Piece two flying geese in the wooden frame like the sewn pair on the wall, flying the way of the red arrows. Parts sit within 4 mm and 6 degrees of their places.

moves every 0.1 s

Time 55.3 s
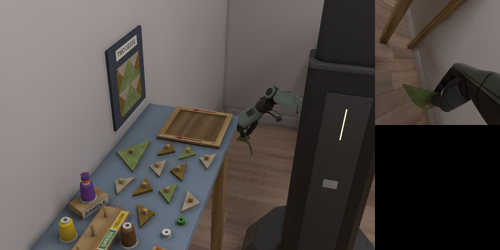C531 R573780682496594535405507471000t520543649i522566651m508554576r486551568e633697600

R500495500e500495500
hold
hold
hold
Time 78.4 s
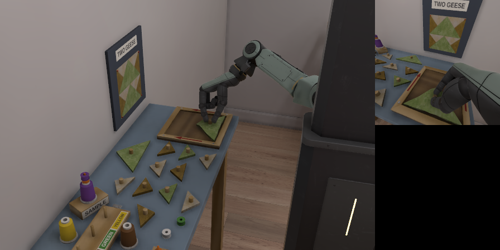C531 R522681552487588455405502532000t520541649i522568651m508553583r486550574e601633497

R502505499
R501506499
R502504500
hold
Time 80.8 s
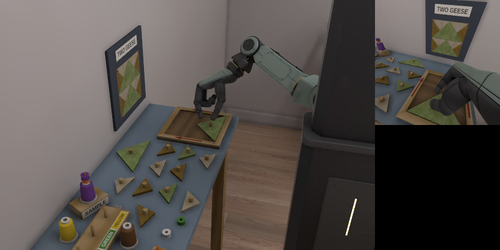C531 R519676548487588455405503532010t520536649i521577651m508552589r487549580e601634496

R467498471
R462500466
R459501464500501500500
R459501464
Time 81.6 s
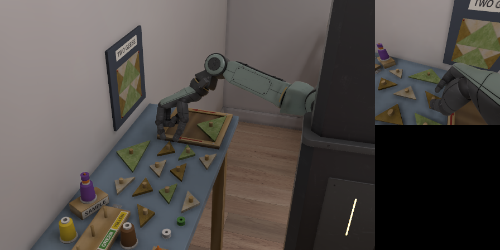C531 R488679521487589455406503534010t520536649i521577651m508552589r487549580e596634491

R494505495
hold
R500501500
hold
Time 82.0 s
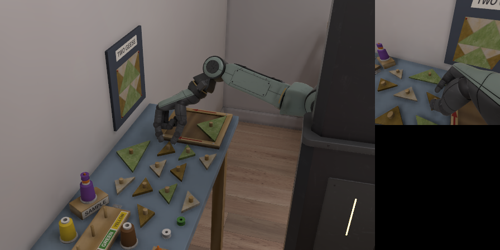C531 R487680520487589455406503534010t520536649i521577651m508552589r487549580e596634491

hold
R500507501
R500513501
R501512501
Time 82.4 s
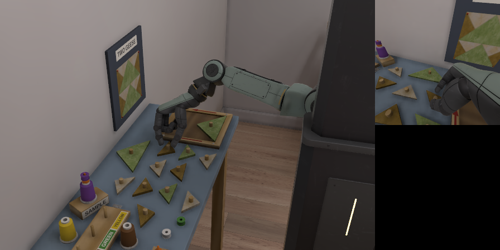C531 R487684520487588455406503534010t520536649i521577651m508552589r487549580e596634491

R501507501
R500503500501500500500
hold
hold
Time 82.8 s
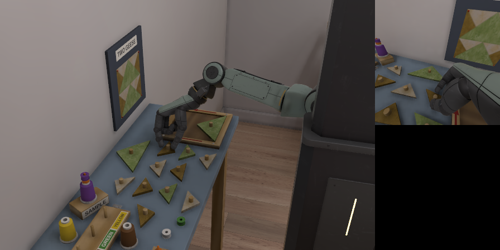C531 R487685521487589456406503534010t520536649i521577651m508552589r487549580e596634491

hold
Rt500503500i501495500
Rt500505500i501493500
Ri501493500
Rt500504500i500495500
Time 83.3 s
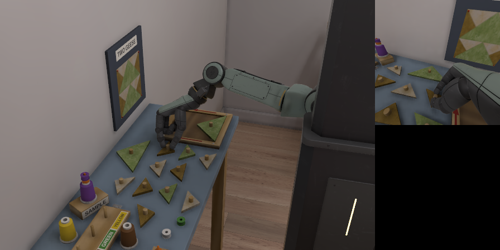C531 R487685521487589456406503534002t520540649i522570651m508552589r487549580e596634491

Rt500504500
Rt500502500
Rt500502499i501495498m500500499r500500499
Rm500500497r500500497
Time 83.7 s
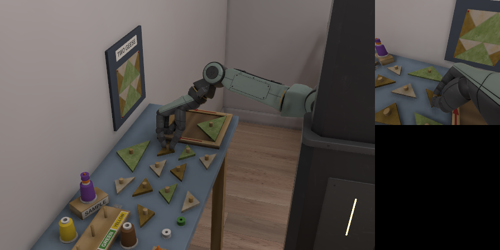C531 R487685521487589456406503534000t520542649i522567650m508552589r487549579e596634491

R500498500t500503499i501495499m500500496r500500496
R500492500t500504499m500500496
R500486500r500501498
R500481500
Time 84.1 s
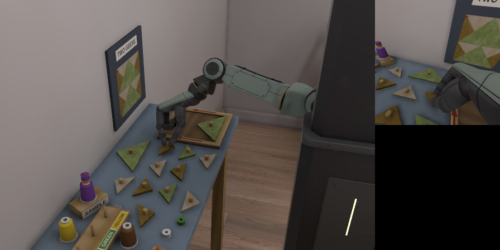C531 R487682521487589456406502534000t519542648i522567651m508552585r486549575e596634491

R500483499
hold
R500499500
hold
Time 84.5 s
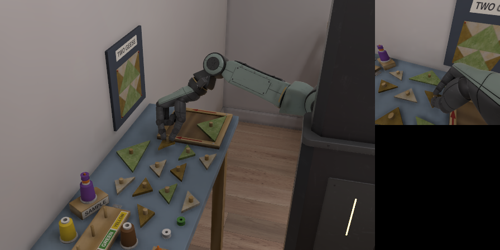C531 R487678521487589456406503534000t519542648i522567651m508552584r486550575e596634491

hold
R503495502500502500500
R506491505500506500500
R511490512500512500500
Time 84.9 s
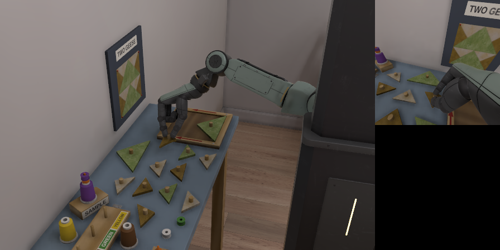C531 R488675522484589457409503540000t519542648i522567651m508552584r486550575e597634490

R517490519500518501500t502504499m500500499r500500499
R524494525500524501500
R528499529500529501500
R530501531500531501500
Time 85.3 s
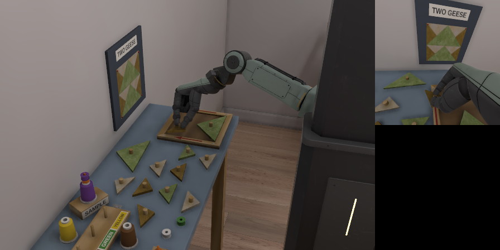C531 R499673535467588466431502572000t520542648i522567651m508552583r487550574e607635484

R530501532500532500500
R530500533500533500500
R529500532501533501500
R529501531501533500500
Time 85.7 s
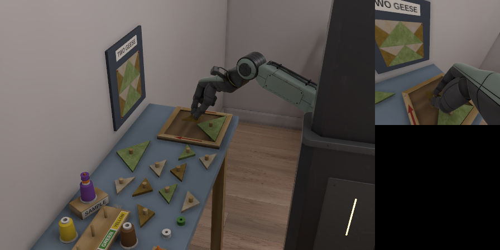C531 R511673550454588486474501596000t520542648i522567651m508552583r487550574e616635477

R529501531501533500500
R527502530501532500500
R524504528501529499500
R518508522501523499500
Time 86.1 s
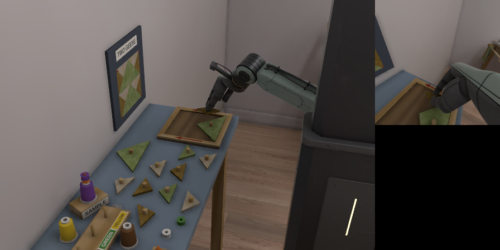C531 R523674563452587508519501598000t520542648i522567651m508552583r487550574e617635476

R513512516501517499500
R508511509501510499500
R503508504501505499500
R501504501
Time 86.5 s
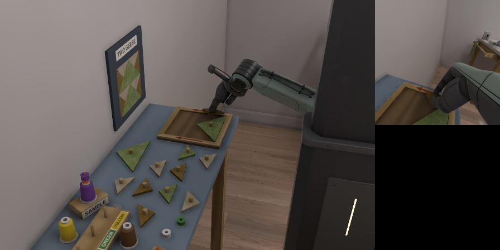C531 R526678567454587516532500595000t520542648i522567651m508552583r487550574e615635478

hold
hold
hold
R499505500
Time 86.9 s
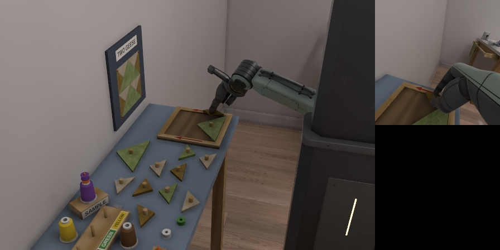C531 R526678567454588516532500595000t520542648i522567651m508552583r487550574e615635478

R498510500
R499511500
R500508500
R502505500
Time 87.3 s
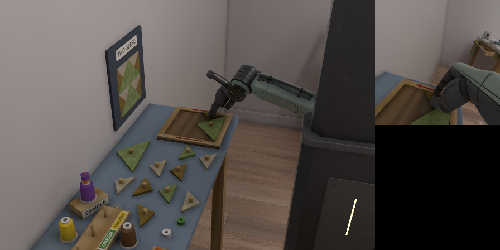C531 R525682567454588516532500595000t520542648i522567651m508552583r487550574e615635478

R504503500
hold
hold
R501500500
